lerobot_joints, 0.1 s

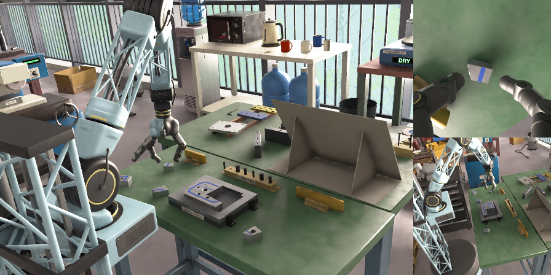R joints 5 36 32 113 -25 39 -82, 614 225 59, -3 4 -100, -56 83 5, 50, tips 0 -38 176, 30 125 157, 0 35 178, -30 125 157. Torso joints 492. Camera -524 -843 767, 74 56 -38, 57 -82 -9
{"j1.pos": 4.6, "j2.pos": 35.6, "j3.pos": 32.3, "j4.pos": 113.0, "j5.pos": -24.9, "j6.pos": 39.0, "j7.pos": -81.5, "grip.pos": 33, "thumb_x.pos": 0.0, "thumb_y.pos": -37.6, "thumb_z.pos": 175.8, "index_x.pos": 30.3, "index_y.pos": 124.6, "index_z.pos": 156.9, "middle_x.pos": 0.0, "middle_y.pos": 35.4, "middle_z.pos": 178.0, "ring_x.pos": -30.3, "ring_y.pos": 124.6, "ring_z.pos": 157.1, "t1.pos": 491.6}

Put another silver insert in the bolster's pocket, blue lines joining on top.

{"j1.pos": 4.2, "j2.pos": 36.5, "j3.pos": 31.5, "j4.pos": 113.0, "j5.pos": -25.5, "j6.pos": 38.0, "j7.pos": -80.9, "grip.pos": 33, "thumb_x.pos": 0.0, "thumb_y.pos": -37.2, "thumb_z.pos": 175.7, "index_x.pos": 30.3, "index_y.pos": 124.7, "index_z.pos": 156.8, "middle_x.pos": 0.0, "middle_y.pos": 35.5, "middle_z.pos": 177.9, "ring_x.pos": -30.3, "ring_y.pos": 124.3, "ring_z.pos": 157.1, "t1.pos": 491.5}
